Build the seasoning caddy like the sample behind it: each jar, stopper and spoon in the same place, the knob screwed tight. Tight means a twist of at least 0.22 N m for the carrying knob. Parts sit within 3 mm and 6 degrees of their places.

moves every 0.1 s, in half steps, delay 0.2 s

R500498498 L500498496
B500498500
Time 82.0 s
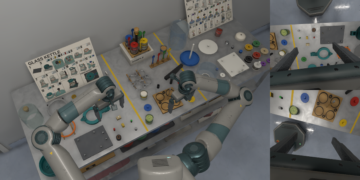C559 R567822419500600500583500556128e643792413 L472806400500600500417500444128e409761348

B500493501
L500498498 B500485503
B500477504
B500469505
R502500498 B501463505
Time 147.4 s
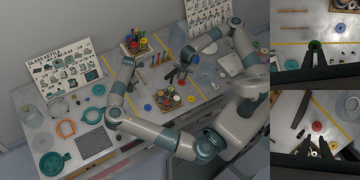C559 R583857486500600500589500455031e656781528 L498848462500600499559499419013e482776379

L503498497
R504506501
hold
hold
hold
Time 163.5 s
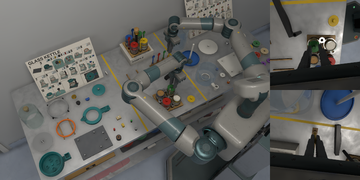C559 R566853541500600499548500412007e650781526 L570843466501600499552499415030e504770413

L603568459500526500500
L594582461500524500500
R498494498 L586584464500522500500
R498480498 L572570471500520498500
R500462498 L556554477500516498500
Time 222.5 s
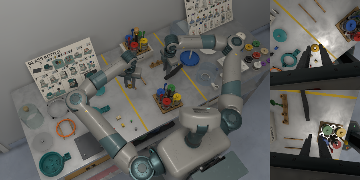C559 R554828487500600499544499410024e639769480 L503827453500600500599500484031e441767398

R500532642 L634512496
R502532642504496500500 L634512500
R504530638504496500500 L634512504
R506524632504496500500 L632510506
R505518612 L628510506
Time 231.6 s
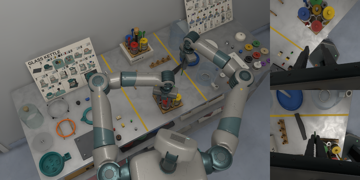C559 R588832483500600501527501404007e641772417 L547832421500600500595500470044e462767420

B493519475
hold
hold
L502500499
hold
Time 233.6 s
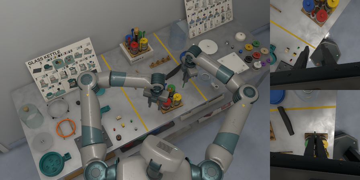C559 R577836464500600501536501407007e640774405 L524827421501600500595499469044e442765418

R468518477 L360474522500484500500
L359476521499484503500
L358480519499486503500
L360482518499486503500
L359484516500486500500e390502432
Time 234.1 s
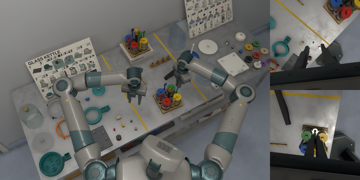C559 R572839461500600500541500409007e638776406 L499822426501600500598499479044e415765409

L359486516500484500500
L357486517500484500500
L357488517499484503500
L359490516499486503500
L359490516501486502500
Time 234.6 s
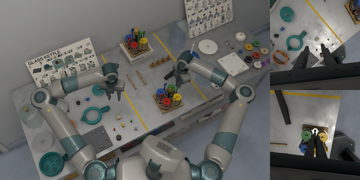C559 R572839461500600500541500409007e638776406 L469819430501600500599499489044e393766394

L358492514501486502500
L358492514501484502500
L359492513499484503500e446508432
L359492513501484502500
L359490513501484502500
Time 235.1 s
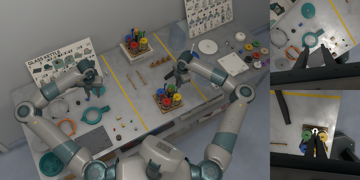C559 R571839461500600500541500409007e638776406 L440818433501600500600499500044e378770378

L358492514501484502500
L358492514500486500500
L359492516501486502500
L359492513501486502500
L359492513501484502500
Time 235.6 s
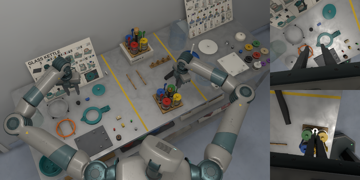C559 R571839461500600500541500409007e638776406 L408817437502600500599499511044e369772366

L359496513501484502500e487500475
L359498513499484503500
L359502513499486503500
L361508512501486502500
L360516511501484502500
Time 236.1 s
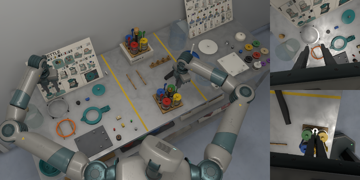C559 R571839461500600500541500409007e638776406 L379817440502600499597499522044e366773360

L362524510502484503500
L364534506502484503500
L370546505502486503500
L377562501502486503500
L387578497499486503500
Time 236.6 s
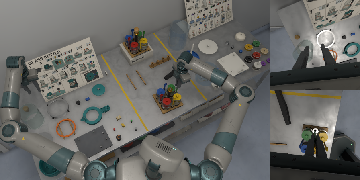C559 R571839461500600500541500409007e638776406 L353822442502600500595498532044e366774360

L401594493500484504500
L415606490500484504500
L435616485502484503500
L449620481501486502500
L467614480501488502500
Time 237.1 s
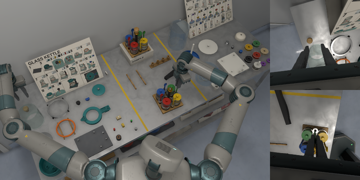C559 R571839461500600500541500409007e638776406 L333842441501600499591499542044e368781363

L480598482501490502500e499532503
L491562489
L498530492
hold
hold
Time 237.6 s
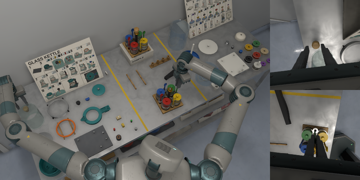C559 R571839461500600500541500409007e638776406 L328860438501600500588499548044e367786362

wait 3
R503498498 L504496500
L506494499
hold
hold
L503496498
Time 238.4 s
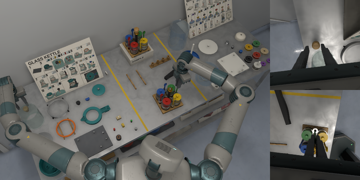C559 R572839461500600500541500409007e638776406 L328860438501600500588499548044e367786362

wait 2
R503500498
R505504497
R506506499500498500500
R505510497
R503510498
R503512498
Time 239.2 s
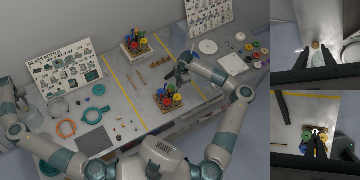C559 R572840461500600500542500409007e638776406 L329860438501600500588499548044e367786362

R502512499
R501514497
R501514497
R502512496
R503512498
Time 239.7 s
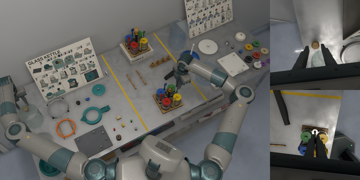C559 R572843461500600500542500409007e638778406 L329860438501600500588499548044e367786362

R503512498
R502512499
R502512499
R501512497
R501512497
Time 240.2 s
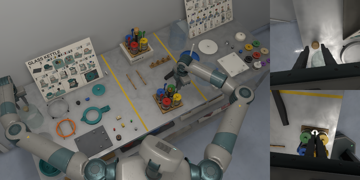C559 R572845461500600500542500409007e638779406 L329860438501600500588499548044e367786362

R501512497
R503512498
R503512498
R503512498
R501512497
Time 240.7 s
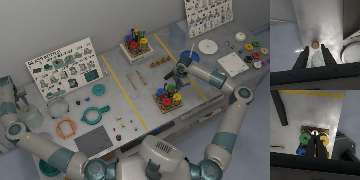C559 R572849461500600500542500409007e639781406 L329860438501600500588499548044e367786362

R501512497
R501512497
hold
hold
hold
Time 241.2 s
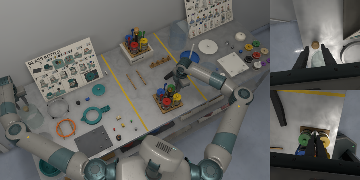C559 R572851461500600500542500409007e638782406 L329860438501600500588499548044e367786362

R502500499
hold
hold
hold
R502498499
hold
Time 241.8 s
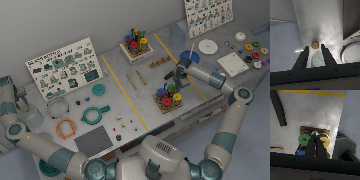C559 R572851461500600500542500409007e638782406 L329860438501600500588499548044e367786362

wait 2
R501498497500500500519 L505512497
L505526497
L507544496
L505550497
L505542497
L503526498
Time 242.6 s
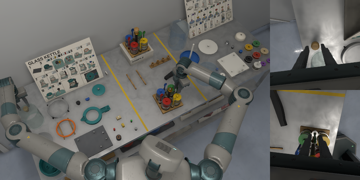C559 R572851461500600500542500409026e638782406 L329866438501600500588499548044e367789362

R503498498
R503496498 L502502496500500500480
R503484498
R502468499503500501500
R502448499
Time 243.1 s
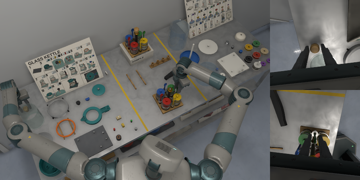C559 R572850461500600500542500409026e638782406 L329870438501600500588499548032e367790362

R502434496
R510422494
R522414490
R548416479
R575428465 L502494499
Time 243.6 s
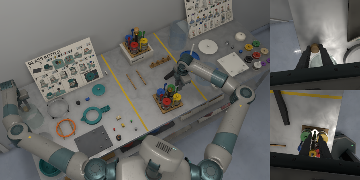C559 R573837460500600501542501409026e640775405 L329870438501600500588499548032e367790362

R599452455 L502476499501498502500
R611478448 L504454502501496502500
R616506445 L512420512501492502500
R615526444e582514426 L524394525500490500500
R608544448 L545384536500488500500
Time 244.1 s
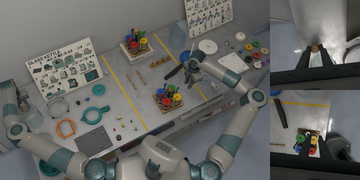C559 R589828453500600501542501409026e654772394 L329866438500600500587500549032e367788362

R597554452 L565384543500486500500
R577554461 L587396541500486500500
R557544471 L604410538500484500500
R534528482 L619426532499484498500
L629440526499484498500
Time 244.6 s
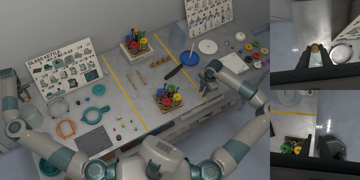C559 R609837444499600501542501409026e668777380 L340844446500600500582500557032e368781365

L638452521499486498500
L640460517499486498500e510484513
L644468512499486498500
L645472510499484498500
L646478507499484498500
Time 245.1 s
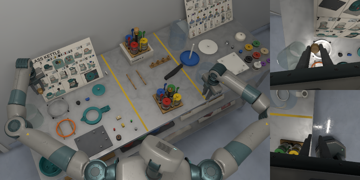C559 R612840442500600501542501409026e669778378 L367833451500600500576500565032e370777367

L646480507501486497500
L646482504501486497500
L646484504499486498500e530490543
L647486501499484498500e535490551
L647486501499484498500e540488556
